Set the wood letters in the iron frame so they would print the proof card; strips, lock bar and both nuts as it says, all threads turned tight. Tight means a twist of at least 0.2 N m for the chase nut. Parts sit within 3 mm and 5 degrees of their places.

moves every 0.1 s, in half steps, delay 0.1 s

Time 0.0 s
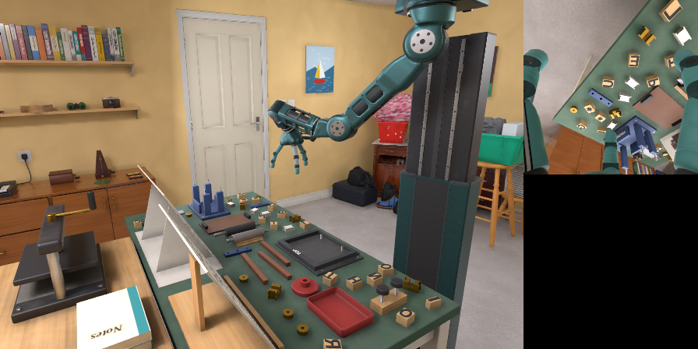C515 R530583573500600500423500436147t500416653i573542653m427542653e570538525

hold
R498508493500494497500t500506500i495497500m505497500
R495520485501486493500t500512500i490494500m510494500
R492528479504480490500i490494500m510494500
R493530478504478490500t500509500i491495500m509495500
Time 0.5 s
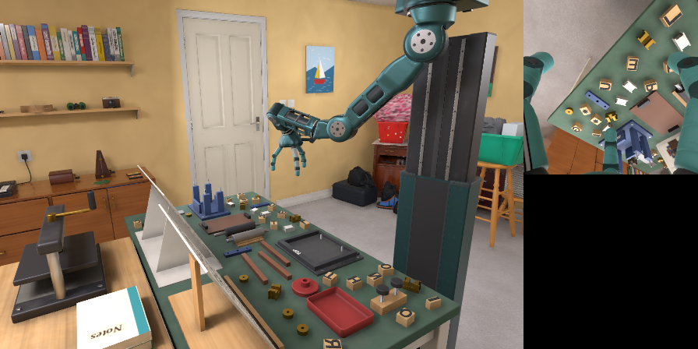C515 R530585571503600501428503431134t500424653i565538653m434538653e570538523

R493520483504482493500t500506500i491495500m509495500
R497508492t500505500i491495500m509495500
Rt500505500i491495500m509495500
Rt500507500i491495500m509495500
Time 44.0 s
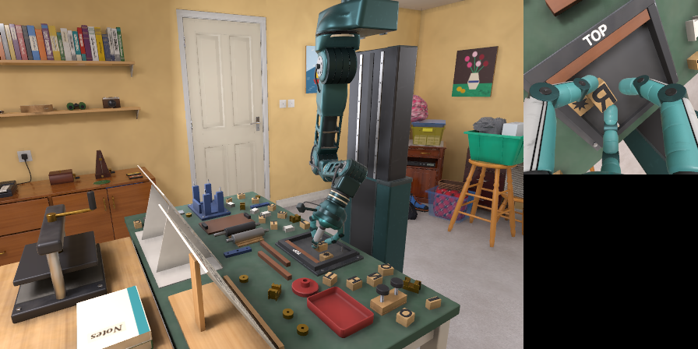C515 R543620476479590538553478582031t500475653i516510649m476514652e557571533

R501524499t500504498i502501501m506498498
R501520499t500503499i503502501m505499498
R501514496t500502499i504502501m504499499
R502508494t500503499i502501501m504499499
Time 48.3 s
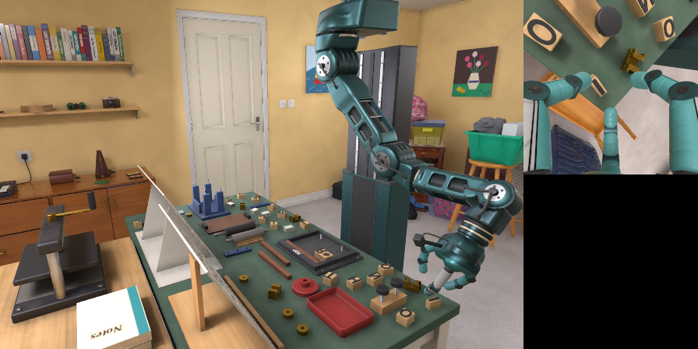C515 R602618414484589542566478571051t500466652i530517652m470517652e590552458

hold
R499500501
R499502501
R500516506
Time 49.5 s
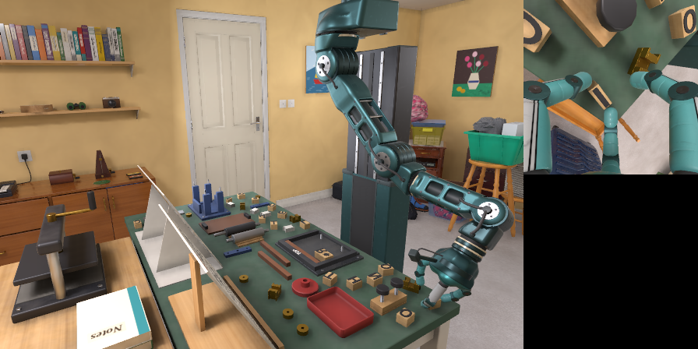C515 R602628417486590542567477571051t500466652i530517652m470517652e589553459

Rt500502500i498499500m502499500
Rt500504500i496498500m504498500
hold
Rt500504500i496498500m504498500
Rt500504500i496498500m504498500
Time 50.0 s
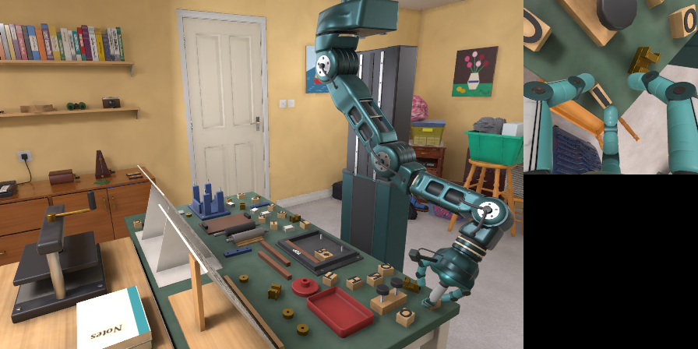C515 R602628417486590542567477571043t500470652i526515652m474515652e589553459

hold
Rt500503499i495497498m505497498
Rt500507498i490494496m511494496
Rt500512495i485491493m516491492
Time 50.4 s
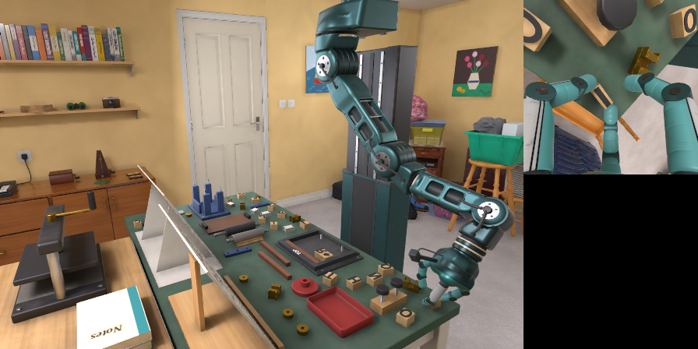C515 R602628417486590542567477571037t500472652i522513651m476514652e589553459

Rm515491493
Rt500514495m515491493
Rt500512496i498499499m514492494
Ri500500501m513492495
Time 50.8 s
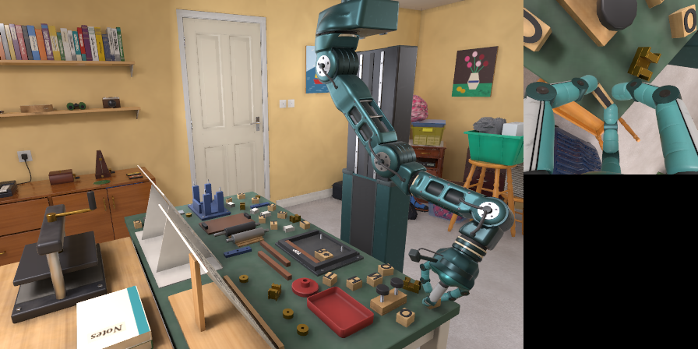C515 R602628417486590542567477571024t500474652i509505645m478513651e589553459

Rt500510497i502501502m512493496
Rt500509497i504502502m510494496
R499496501t500506498i506503503m508495497
R499474501t500504498i507504503m506496498
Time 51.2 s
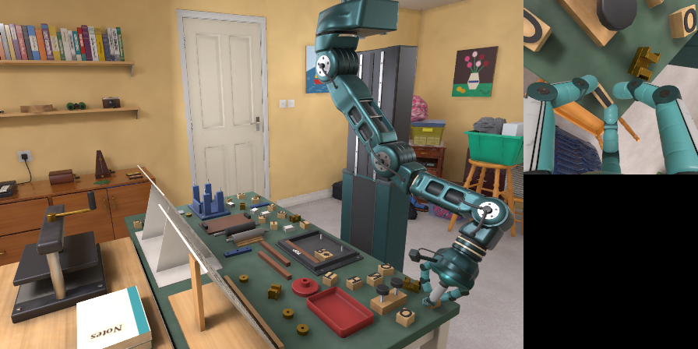C515 R602627417486590542567477571027t500473652i512507648m477513652e589553459

R499454501t500503499i507504503m504497499
R494452513501498499500m504497499
R483462531503494497500t500506498i501500500m506496497
R466462556505490497500t500507498i497498499m508495497
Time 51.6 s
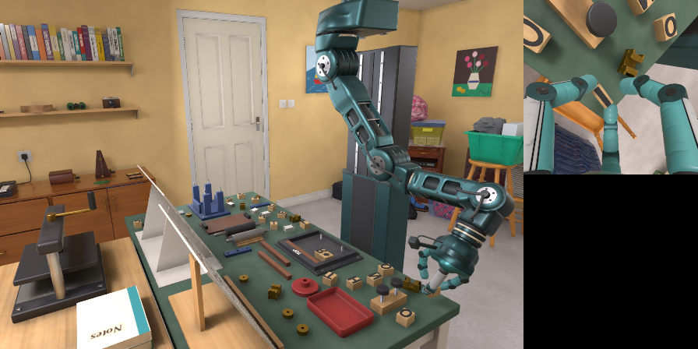C515 R601618419486590542565477572033t500473652i518510650m477513652e586558465

R451460577508486494500t500508497m509494496
R430474585509486492500i496498498m509494496
R413492586509486492500i498499499m509494496
R403502585504488496500t500507498i499500500m508495497
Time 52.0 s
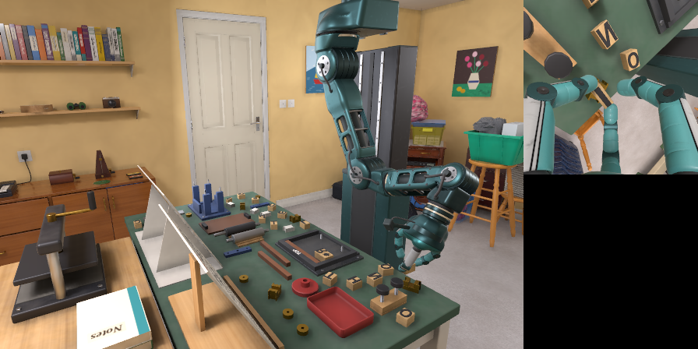C515 R590613434486589544558471576029t500473652i514508649m477513652e578566476

R402502584t500506498i501501501
R402500584499496501500m507495497
R405498586m507495497
R406500588499496504500t500505499i502501501m506496498
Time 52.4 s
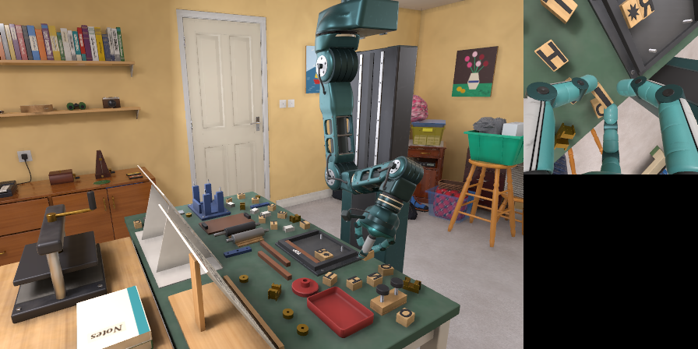C515 R569613452486589543554470579030t500473652i515509649m477513652e564574497

R408504589496496507500m506496498
R410514589495498509500m505496498
R416522586496498507500t500505498i502501500m505496498
R433526572496498507500t500504499i503502501m503497499
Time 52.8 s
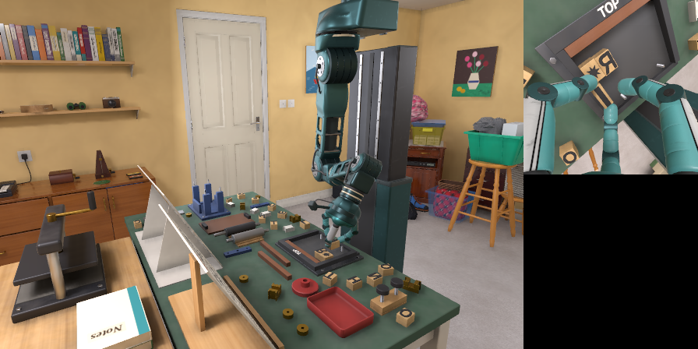C515 R550615470482590540553475581031t500473653i516509650m477513652e557573521

R451524553498498506500t500503499m502497499
R473514527499498504500m503497499
R492506509m504497498
Rm504496498
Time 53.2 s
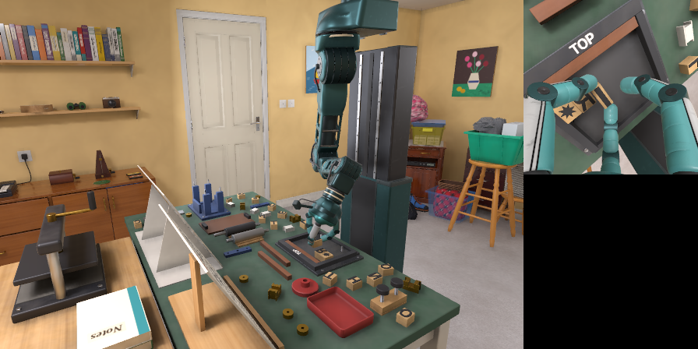C515 R541618480479590539553478582034t500473652i519511651m477514653e558569538

Rt500504498m504496498
R499500499t500505498i499499499m505496498
R499506499m505496498
R497512497497498500500t500507498i496498498m507494497
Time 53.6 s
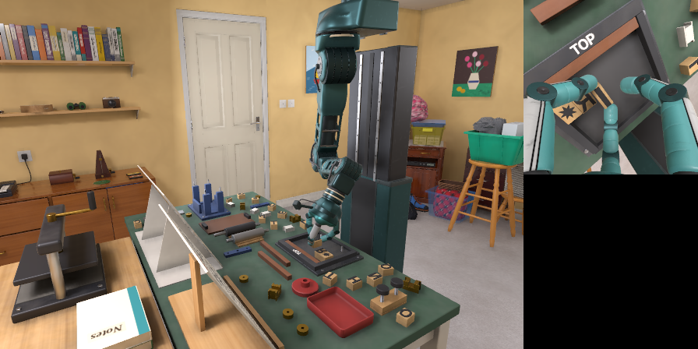C515 R541619480478590539553478582033t500473652i519511651m477513652e558569537

R499520499t500508497i495497498m509493496
R500524500t500509497i495497498m510493496
R501524499t500508497m510493496
R500520497t500507497i500500501m509494496
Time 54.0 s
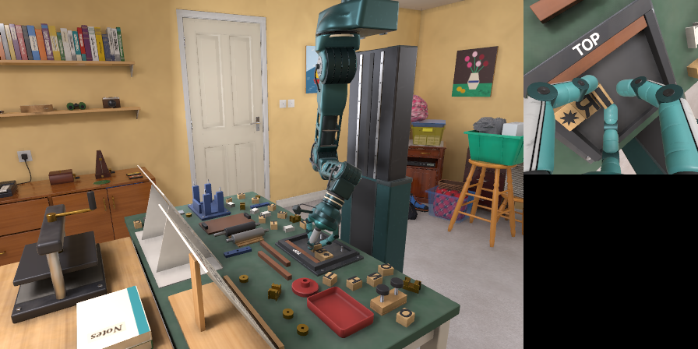C515 R541624479478590538552479582028t500474652i513508648m477513652e558569538

R501514496t500506498i502501501m507494497
R502508494t500505498i503502501m506495497
Rt500504499i503502501m506495498
R503502497m505495498
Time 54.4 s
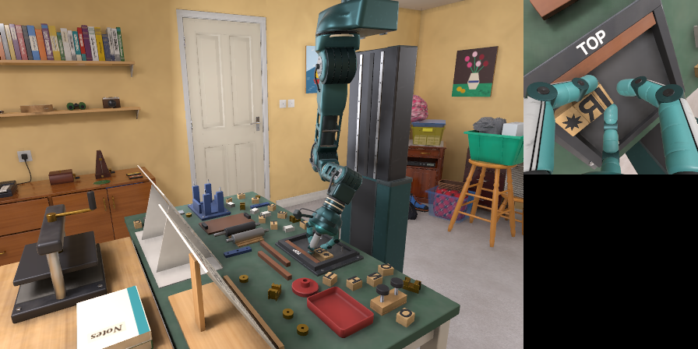C515 R541626479478590538552478582031t500473652i516509649m477513652e558569537

Rt500505498i501500500m506495497
Rt500506498i499500500m506495498
Rm506495498
Rm507494498
Rt500505499m505496498
Rt500502499m502499499
Rt500499500i501501500m499500500
Ri502501500m499501500
Rt500498500i503502500m498501500
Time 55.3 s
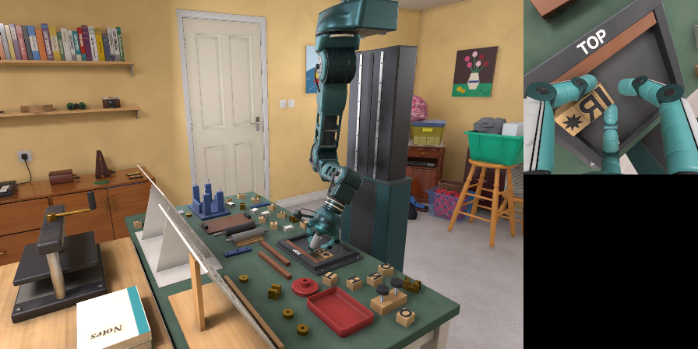C515 R541626479478590537552479582032t500472652i516509650m476514652e557569537

Rt500498500i503502500m498501500
Rt500496500i503502501m497502500
Rt500498500
Ri504502501
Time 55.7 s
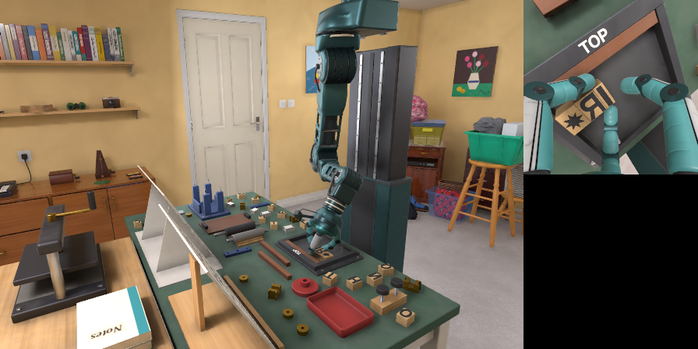C515 R541626478478590537552479583039t500470652i520511650m473515653e557569537

hold
hold
Rt500498500
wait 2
R500476500
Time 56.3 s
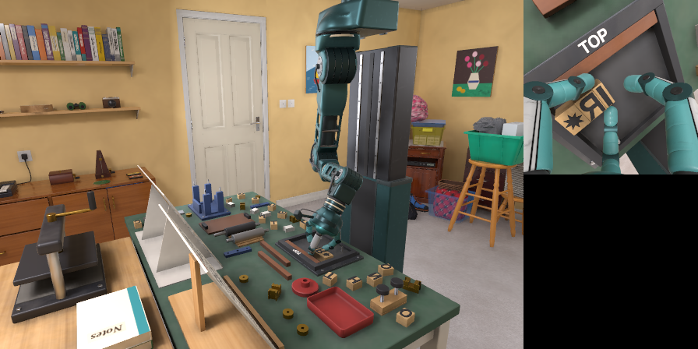C515 R541626478478590537552479583042t500469652i523513651m472516653e557569537

R499454499t500496501i503502500m498501500
R497452495499502501500i505503501
R495462485496502502500t500498500i505503501
R491470465493502505500i504502501
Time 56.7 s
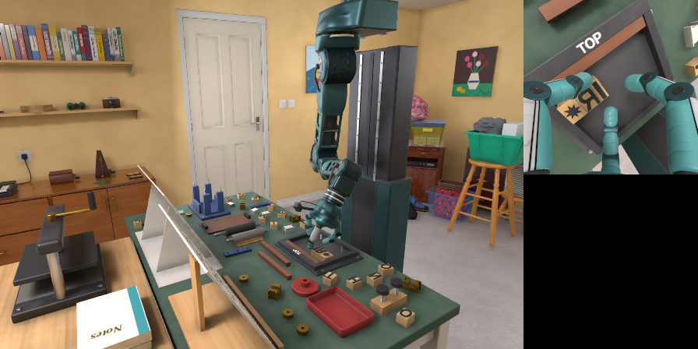C515 R541618477478590536553480582048t500466653i526515651m471517653e558570536

R487474448489504506500
R487480448489504506500i502501501
R488486460492504506500
R493494478
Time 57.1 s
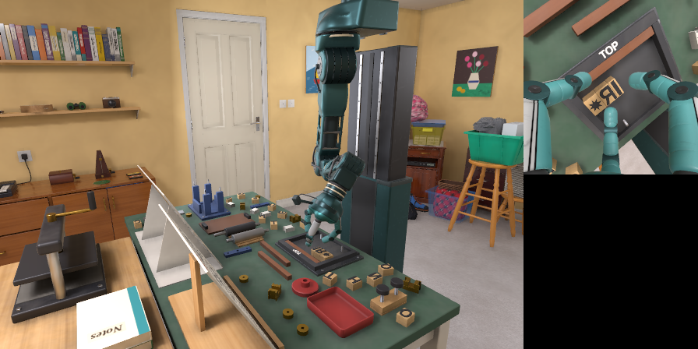C515 R538613469475592531555487582051t500466652i529517652m471517653e559572530

hold
R499500501499500501500
hold
hold
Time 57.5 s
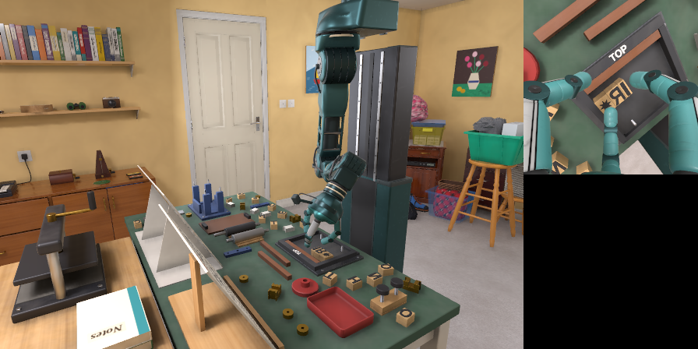C515 R537612466474592530556490582051t500466652i530517653m471517653e559572528

R501500499 B500500501
B497500508
B491500523
B483499540
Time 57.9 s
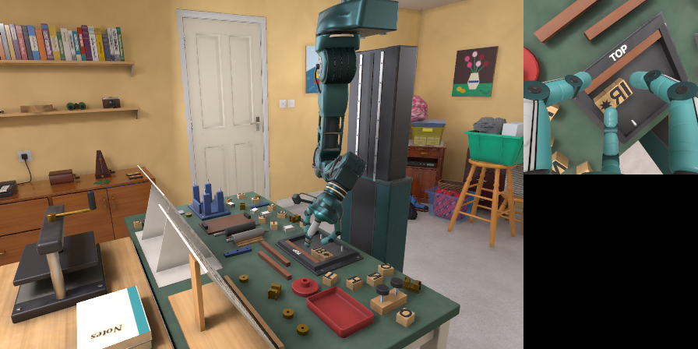C515 R539613466473592529555490583051t500466652i530517653m471517653e560572528

B478499554
B474499563
R504498501500498500500 B471498569
B470498572
